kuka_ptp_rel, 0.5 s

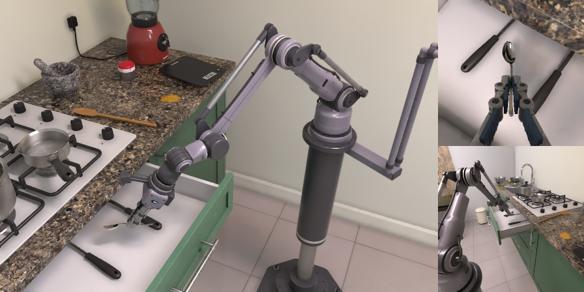R joints 2 50 132 -19 62 36, 663 -94 85, 46 -30 -83, -55 -84 0, 5. Camera 980 680 929, -49 -63 -60, -79 62 0

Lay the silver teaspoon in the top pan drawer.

PTP_REL {A1 2.29, A2 7.42, A3 3.10, A4 1.18, A5 -0.72, A6 -2.48}
GRIP(0.5)
